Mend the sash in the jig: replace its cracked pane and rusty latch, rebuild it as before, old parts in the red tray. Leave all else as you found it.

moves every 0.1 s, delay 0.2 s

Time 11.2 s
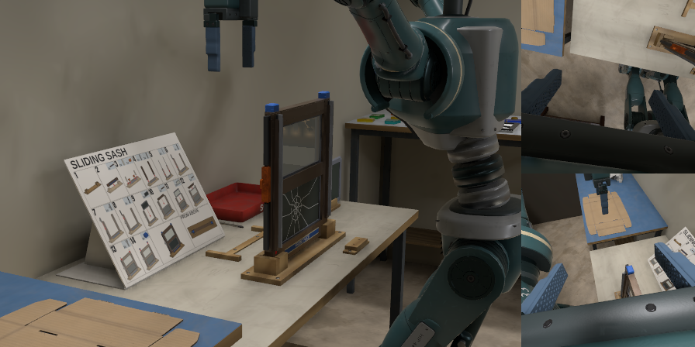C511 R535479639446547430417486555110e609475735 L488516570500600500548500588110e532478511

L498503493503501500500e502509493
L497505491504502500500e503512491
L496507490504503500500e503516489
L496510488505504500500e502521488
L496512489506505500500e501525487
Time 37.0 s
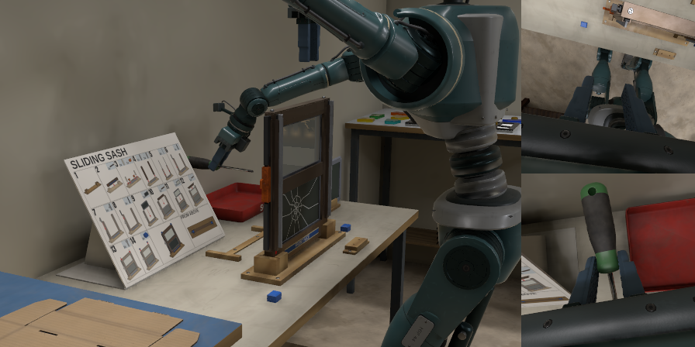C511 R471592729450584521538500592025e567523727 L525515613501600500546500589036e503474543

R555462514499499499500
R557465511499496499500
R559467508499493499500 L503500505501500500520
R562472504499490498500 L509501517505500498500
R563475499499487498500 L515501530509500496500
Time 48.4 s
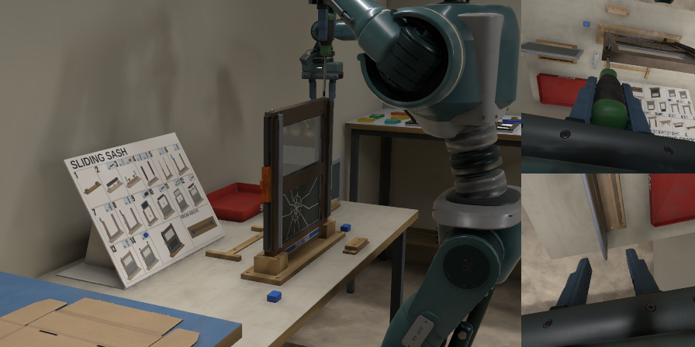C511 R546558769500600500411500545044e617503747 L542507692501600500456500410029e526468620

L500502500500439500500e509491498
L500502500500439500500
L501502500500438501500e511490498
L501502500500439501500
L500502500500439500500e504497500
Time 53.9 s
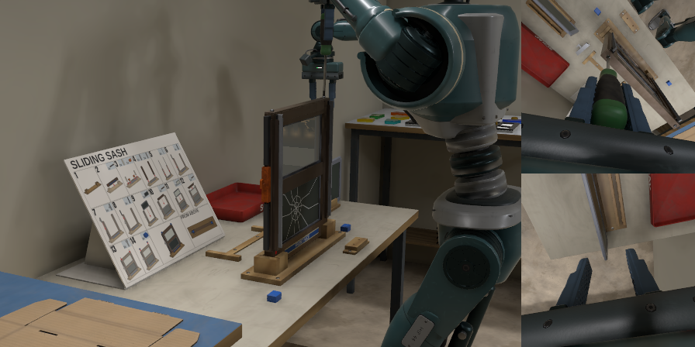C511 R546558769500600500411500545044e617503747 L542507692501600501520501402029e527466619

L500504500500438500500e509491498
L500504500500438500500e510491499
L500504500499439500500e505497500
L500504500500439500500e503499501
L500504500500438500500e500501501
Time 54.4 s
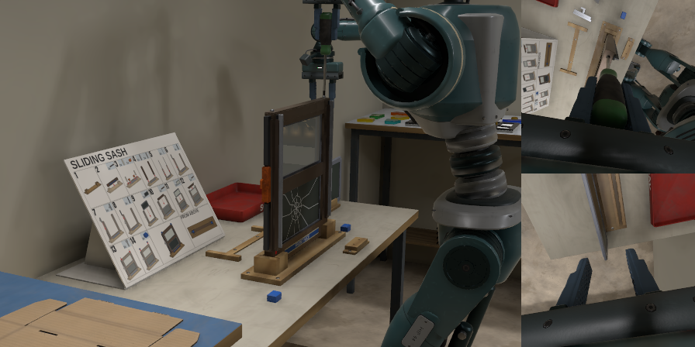C511 R546558769500600500411500545044e617503747 L542507692500600501596500473029e531462618

L500504499500438500500e500502501
L500504500500438499500e500501501
L500504500500438499500e499501501
L500504500500438499500e499501501
L500504500500438500500e498503500
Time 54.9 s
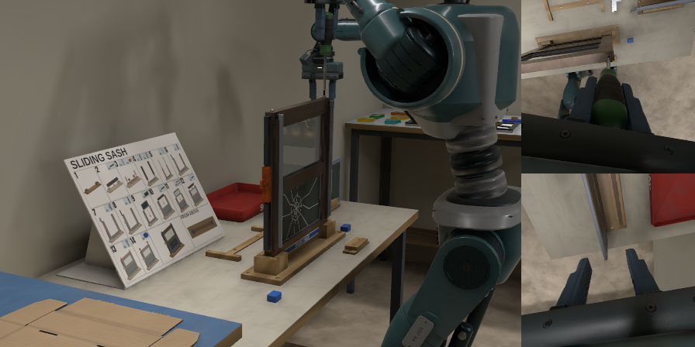C511 R546557769500600500411500545044e617503747 L542507692500600501568500573029e532462618

L500504500501438500500e499501501
L501504500501439500500e498502500
L501504500501443499500e499501500
L500504501500463499500
L500504501500484499500
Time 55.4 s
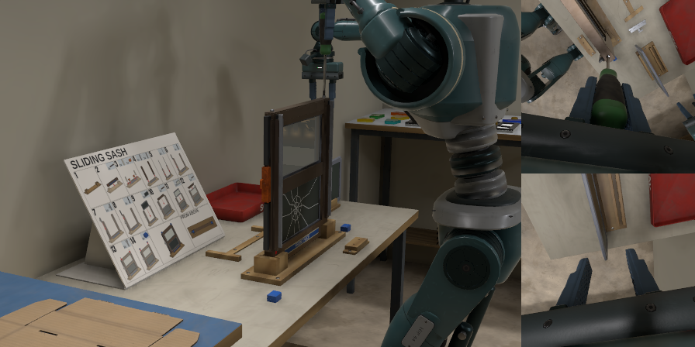C511 R546558769500600500411500545044e617503747 L542507692500600500467500594029e532462618

L501504501500496500500
hold
hold
L500499501
L500494500500502499500
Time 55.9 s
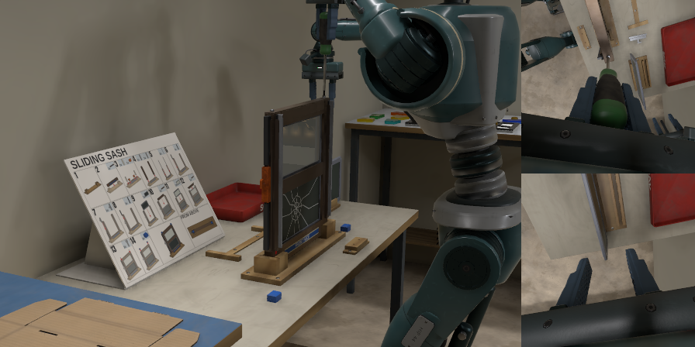C511 R546557769500600500411500545044e617503747 L542507692500600500446500584029e532462618

L500492500500522500500
L500495500499545500500e495505502
L499499500499557500500e493507503
L500500501499560500500
L500500500499560500500
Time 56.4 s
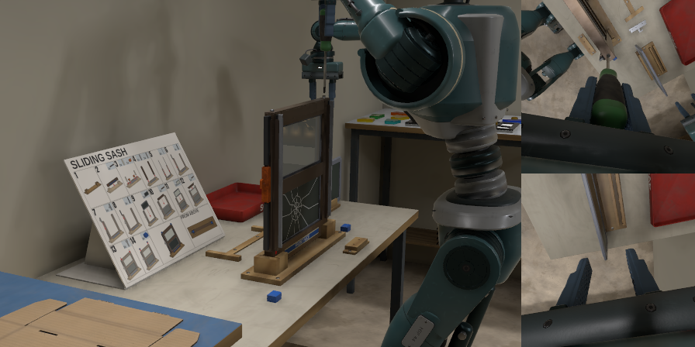C511 R546557769500600500411500545044e617503747 L542505692500600500486500599029e531463619

L500500500499560500500e494508504
L500500500499560500500
L501500500499560500500
L501500500498561500500e496508504
L500500501499561500500
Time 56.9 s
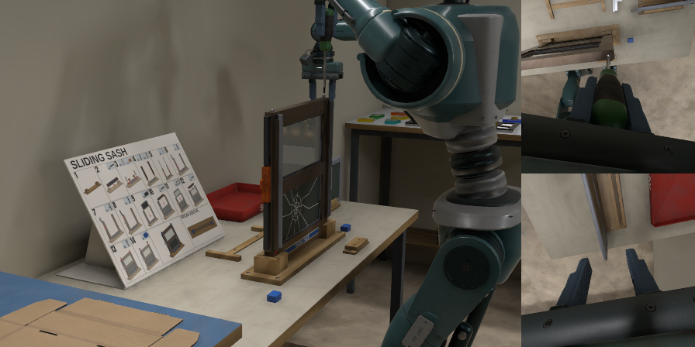C511 R546558769500600500411500545044e617503747 L541505692500600500574500567029e528467620

L500500501499561500500e497507503
L501501500499560500500e499503501
L501500500499560500500e501500500
L501500500499561500500
L501500500499561500500e500499500
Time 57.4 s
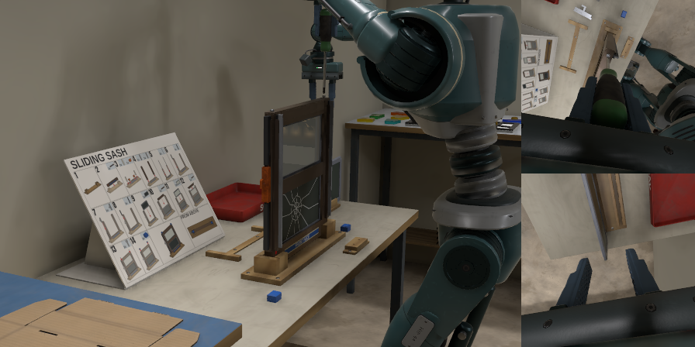C511 R545558769500600500411500545044e617503747 L542505692500600500589500455029e526471622

L500500500499561500500e501498499
L500499499499560500500e500499499
L500500499499560500500e500500499
L500500500499561500500e499500500
L500500500499561500500e500498499
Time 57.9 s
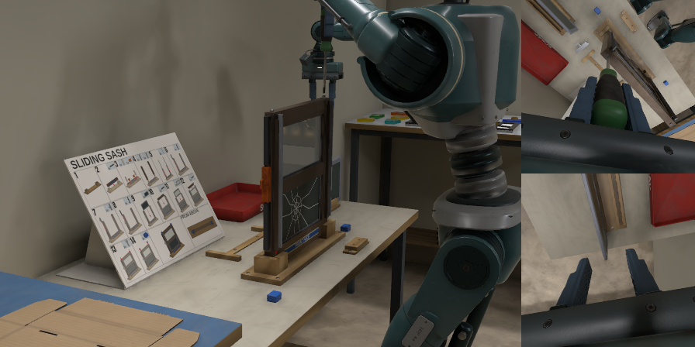C511 R546558769500600500411500545044e617503747 L542505692500600500501500400029e526471622

L500502500499561499500e499500500
L500504499499558500500
L500506500499539500500
L500508500500513500500
L500506500500481500500
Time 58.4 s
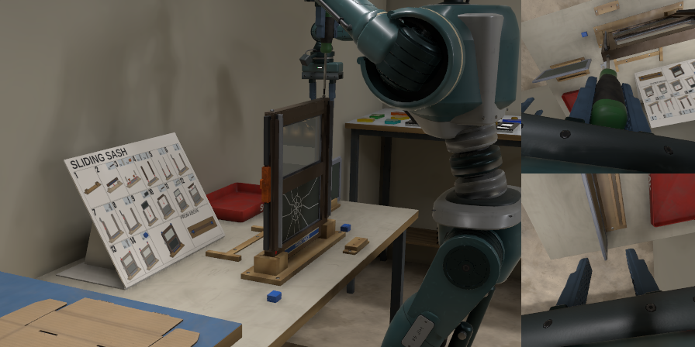C511 R546558769500600500411500545044e617503747 L542506692500600500413500450029e525472622

L500505500501455500500e501495497
L500505501501442500500e504492496
L499505501500439500500e505492497
L499505501500438500500e505492498
L499505501500438500500e505492497
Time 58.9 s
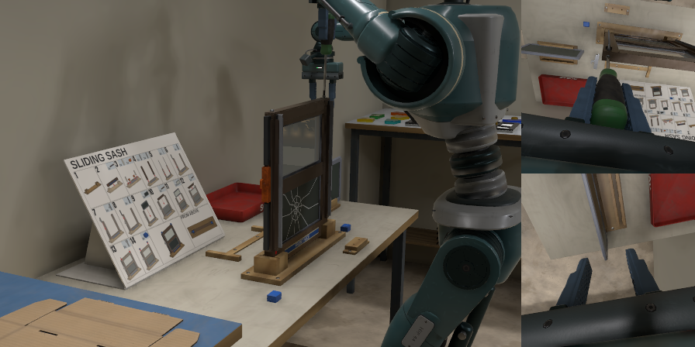C511 R546558769500600500411500545044e617503747 L542507692500600501454501411029e525471621

L499505500500438500500e505492497
L499505500500438500500e506493497
L499505500500438500500e504496499
L499505500500438500500e504496499
L499504500500438500500e507493499
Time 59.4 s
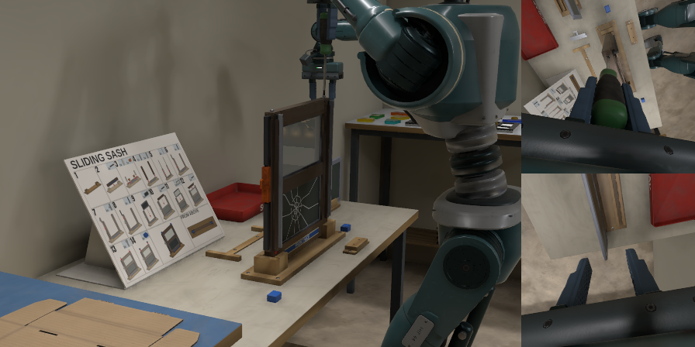C511 R546558769500600500411500545044e617503747 L542507692501600501558500419029e528466619

L499504500500438500500e509492499
L499504500500439500500e509492499
L499504500500438500500e505496500
L500504500500438500500e503498500
L500504500500438500500e500500501
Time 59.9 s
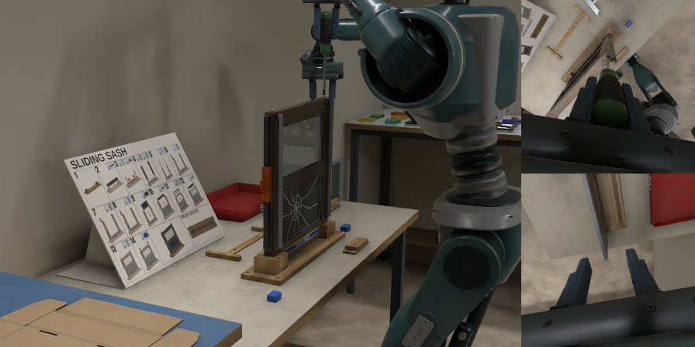C511 R546558769500600500411500545044e617503747 L542507692501600501599499514029e531462618

L500504499500438500500e498502501
L500504499500438500500e499501500
L500504499500439499500
L500504500500439500500e499501501
L500504500500438500500e498502501
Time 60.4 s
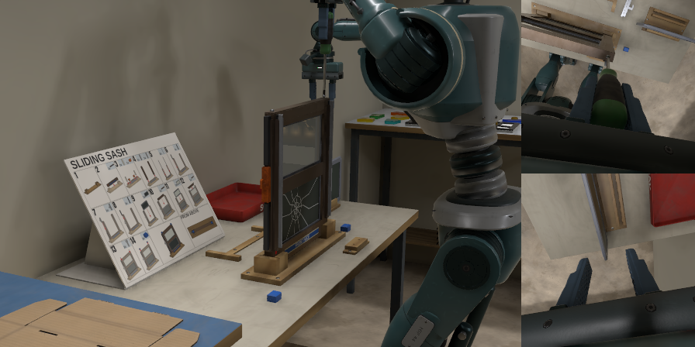C511 R546558769500600500411500545044e617503747 L542507692500600501533499595029e532462618

L500504500500441500500e498502500
L500504500500460500500
L500504500500483500500
hold
hold
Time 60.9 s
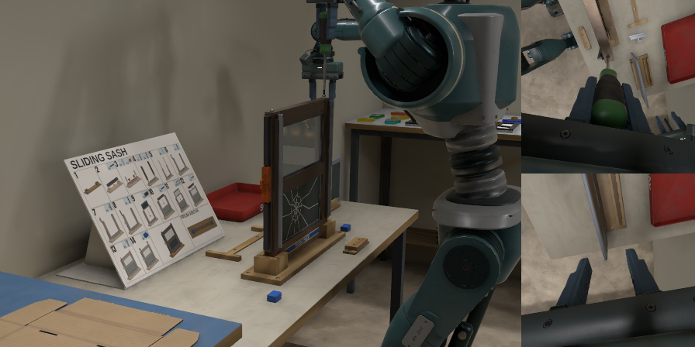C511 R546558769500600500411500545044e617503747 L542507692500600500448500585029e532462618

L500499500
L500494500500503500500
L500492500499523500500
L500495500499546500500
L500499501499558499500e493509504
L499500501499560499500
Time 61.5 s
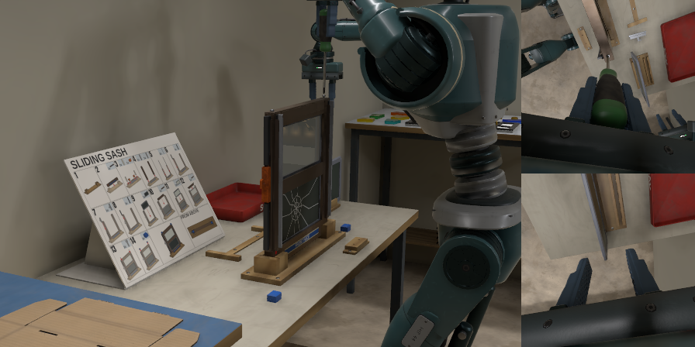C511 R546558769500600500411500545044e617503747 L542505692500600500458500591029e532462618

L500500500499560500500
L501500500499560500500e495508503
L500501500499561500500
L500501501499561500500
L500500501499560500500e497507504
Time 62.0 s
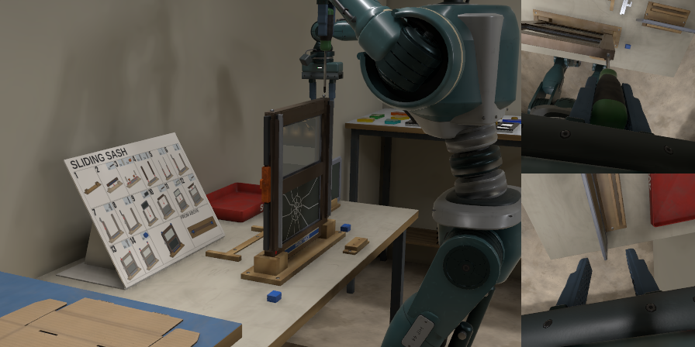C511 R546558769500600500411500545044e617503747 L542505692500600500560500580029e528467620

L501500501499560500500
L501500500499561500500
L501500500499561500500e500501500
L501500500499560500500
L501499499499560500500e500499499
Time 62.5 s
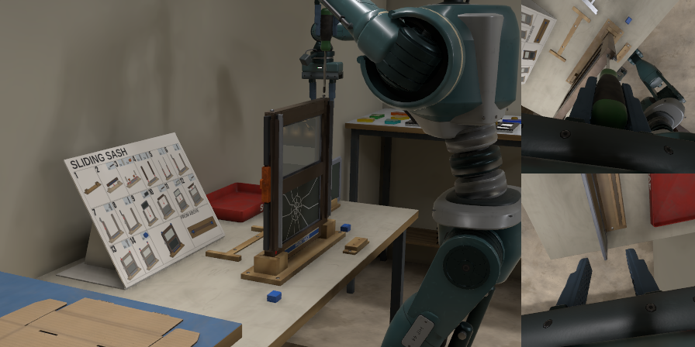C511 R546558769500600500411500545044e617503747 L542505692500600500599500484029e526472622

L501500500499561500500e501498499
L500500500499561500500
L500500500499561500500e500500499
L500500500499560499500e500498499
L500499499499560500500e500497498
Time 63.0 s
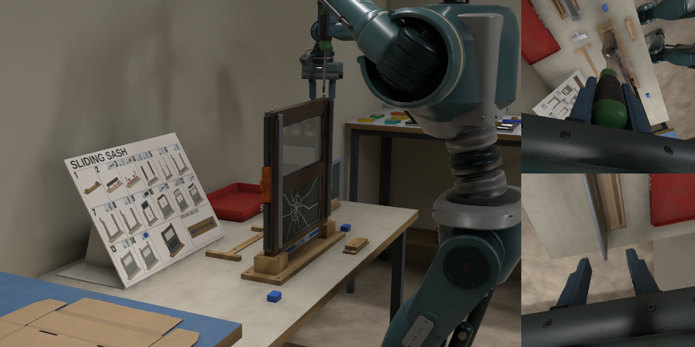C511 R545558769500600500411500545044e617503747 L542505692500600500541500409029e526471622

L500500499499561500500e500499499
L500502499499561500500
L500504500499556499500e495507501
L500507500500536499500e494506500
L500509500500510500500
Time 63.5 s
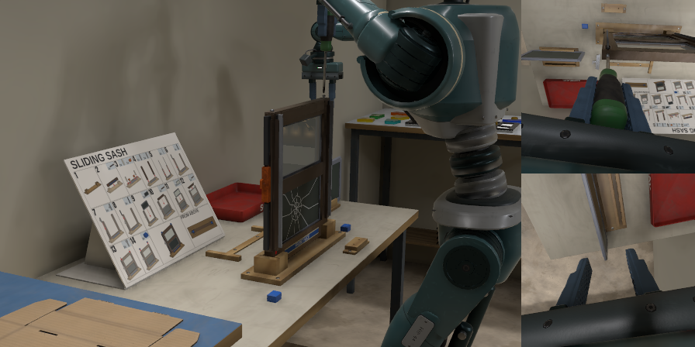C511 R546558769500600500411500545044e617503747 L542505692500600500429500429029e525471622

L500507500500478500500
L500505501500454500500e502496498
L500505501500442500500e504493497
L500505501500439500500e504493497
L499505501501438500500e504493497
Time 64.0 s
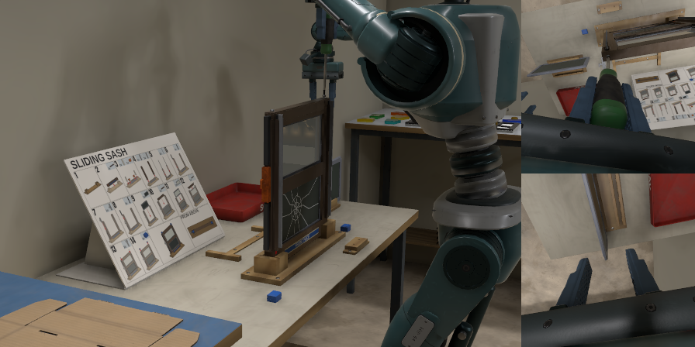C511 R546557769500600500411500545044e617503747 L542506692500600501423500436029e524472622

L499505501501438500500e504493497
L499505501500438500500e505493498
L499505501500438500500e506492498
L499505500500438500500e505495498
L499505500500438500500e505496499
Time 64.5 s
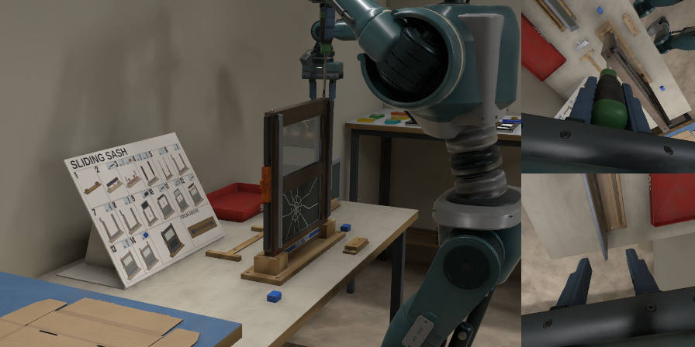C511 R546557769500600500411500545044e617503747 L542506692500600501530501405029e527467620

L499505500500438500500e506494499
L499505500500438500500e507492498
L499505500500438500500e508492498
L499505500500438500500e506495499
L500504500500439500500e503498500
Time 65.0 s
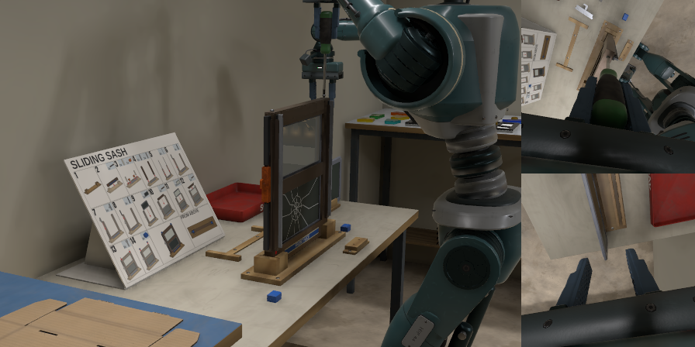C511 R546557769500600500411500545044e617503747 L542506692500600501599500484029e530463618

L500505500500438500500e500501501
L500505500500438500500e498502501
L500505500500439500500e498501500
L500505500500439500500e500500499
L500505500501438500500e498501500
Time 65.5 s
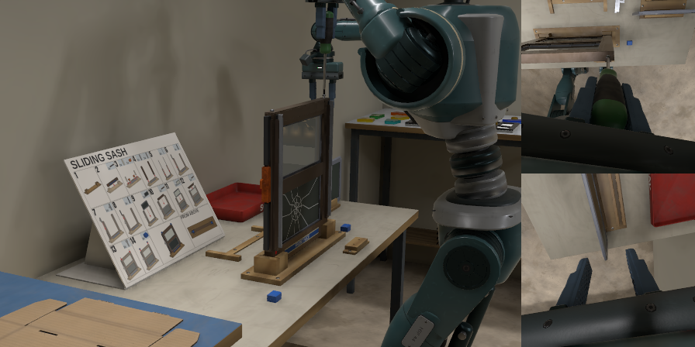C511 R546558769500600500411500545044e617503747 L542506692500600501568500573029e532462618

L500505500501438500500e499501500
L500505500501442499500e498501501
L500505500500462499500e498502500
Le498502501
hold
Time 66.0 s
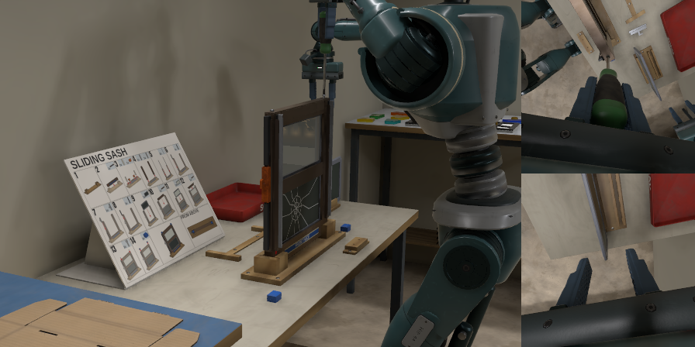C511 R546558769500600500411500545044e617503747 L542506692500600500458500591029e532462618

L500505501500499500500
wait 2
L500499501
L500494501499503500500
L500493500499524500500
L500496499499546500500
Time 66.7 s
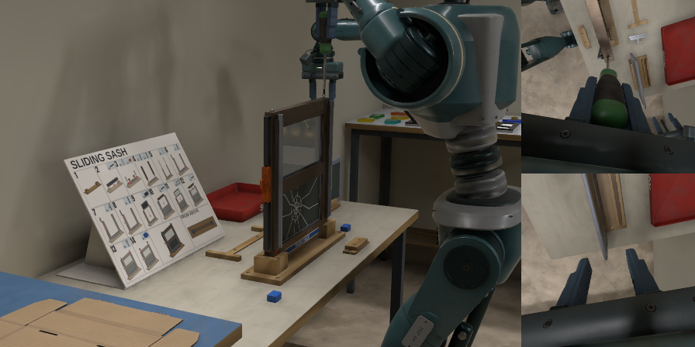C511 R546558769500600500411500545044e617503747 L542506692500600500446500584029e532462618

L499499500500557500500e492507502
L499500501499560500500
L500500501499560500500
L501500501499561500500e495508504
L500500500499561500500
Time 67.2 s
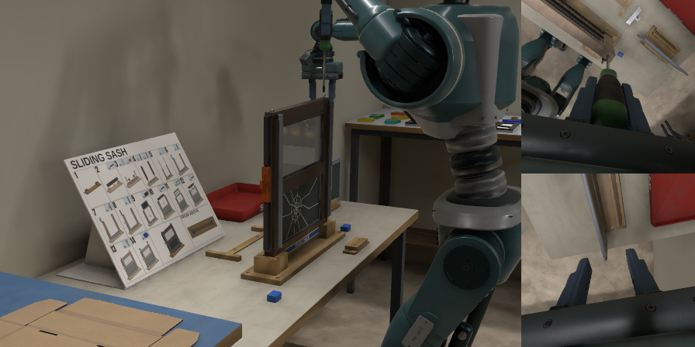C511 R545558769500600500411500545044e617503747 L541504692500600500520500598029e529465619

L501500500498560500500
L501500500498560500500e496508504
L501500501499560499500
L501500501499561499500e498505502
L500501500499561500500e501500500
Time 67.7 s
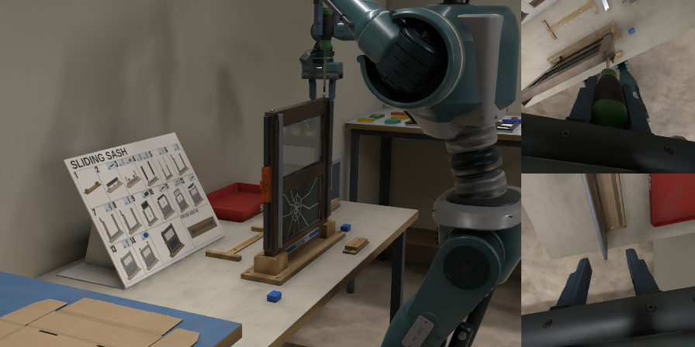C511 R545558769500600500411500545044e617503747 L541504692500600500596500527029e527470622

L501500500499561500500
L501499500499560500500e501499499
L501500500499560500500e501498499
L500500500500560500500
L500500500499561499500e500500499
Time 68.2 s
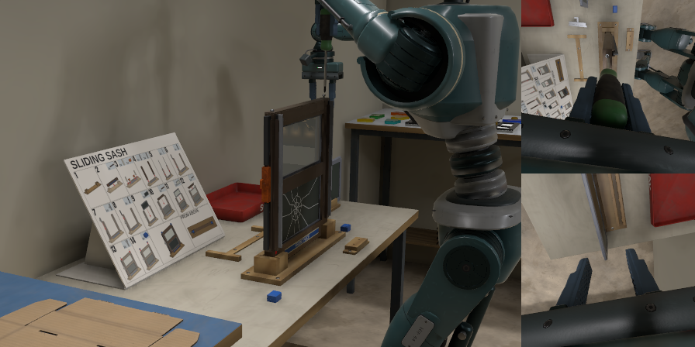C511 R546558769500600500411500545044e617503747 L542504692501600499568499427029e526471623

L500500499499561500500
L501499499499560500500e502496498
L500500499499561500500e500498498
L499502500499561500500
L500505500499557499500e497502499
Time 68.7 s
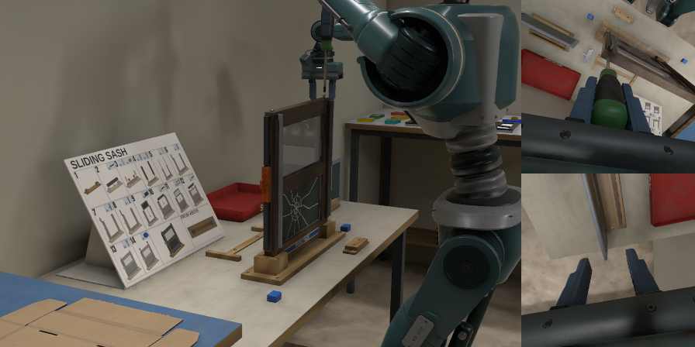C511 R546558769500600500411500545044e617503747 L542504692500600500466500406029e526471622

L500507500500536499500e498498497
L500507499501510500500
L500506500501478500500
L500506501500453500500e502495498
L500505502500441500500e505493498
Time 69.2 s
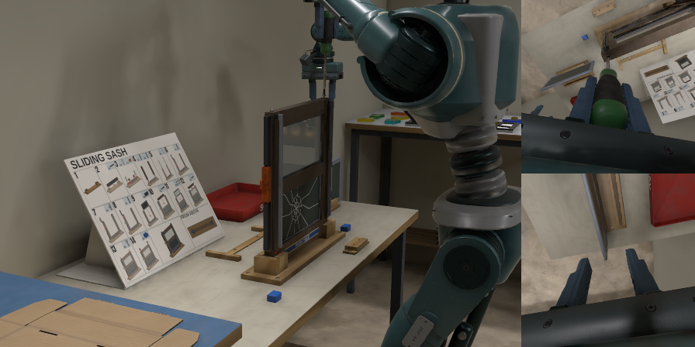C511 R546558769500600500411500545044e617503747 L542506692500600500411500454029e525471621

L500505501500439500500e506493498
L499505501501439500500e506493498
L499505501501438500500e506493498
L499505501500438500500e504496499
L499505501500438500500e504496499
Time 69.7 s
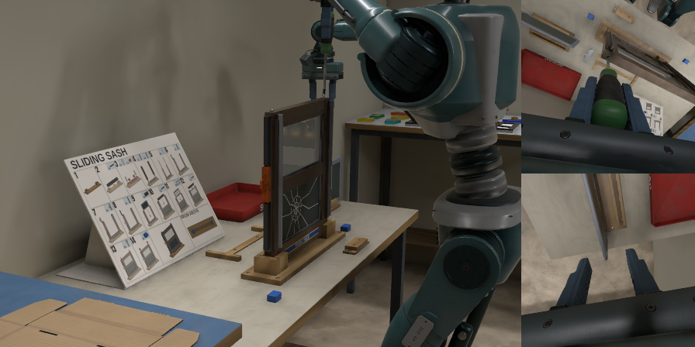C511 R546558769500600500411500545044e617503747 L542506692500600501487501401029e528467620

L499505501500438500500e506494498
L499505500500438500500e508492498
L499505500500438500500e508492498
L499505500500439500500e504497499
L499505500500439500500e502499500
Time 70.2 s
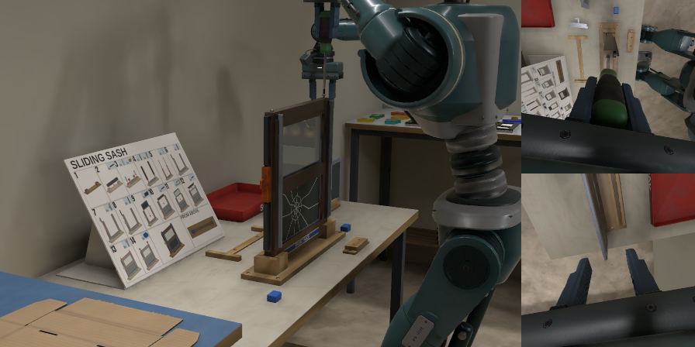C511 R546558769500600500411500545044e617503747 L542506692501600501583500444029e531463619

L499505500500438500500e499501500
L499505499500438500500e499500501
L500505499500438500500e499500500
L500505499500438500500e499501501
L500505500500438500500e499501501
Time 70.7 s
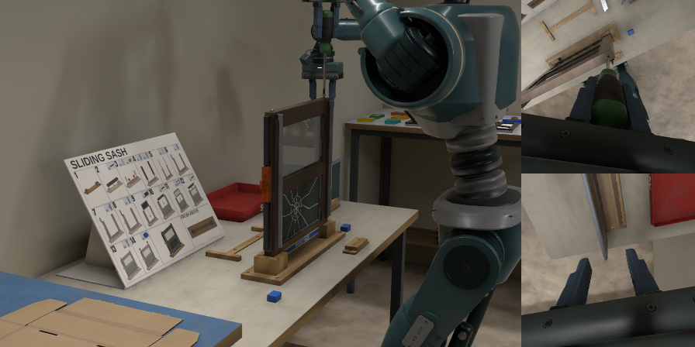C511 R546557769500600500411500545044e617503747 L542506692501600501593499537029e532462618

L500505500500439500500e498502501
L500505500500439500500e499501501
L500505499500438500500e498502500
L500505500500442500500e500501500
L500505500500463500500
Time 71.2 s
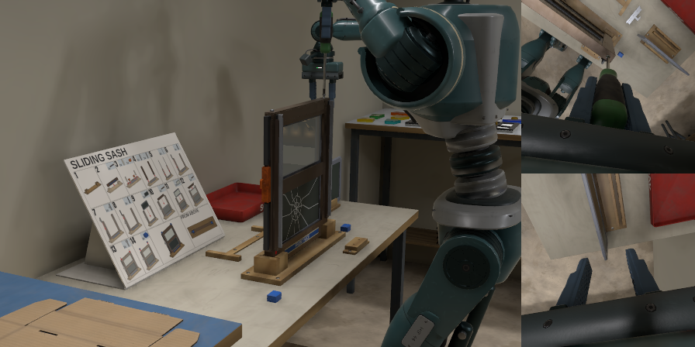C511 R546557769500600500411500545044e617503747 L542506692500600500509500600029e532461618

L500505500500485500500
hold
hold
L500499501
L500494500499503500500
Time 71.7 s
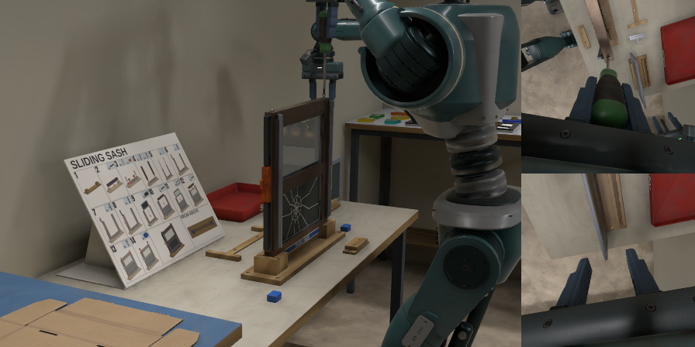C511 R546558769500600500411500545044e617503747 L542506692500600501447499585029e532461617

L500493500499523500500
L500496500499546500500
L499499501499558500500e493508503
L499500501499560499500
L500500500499560500500
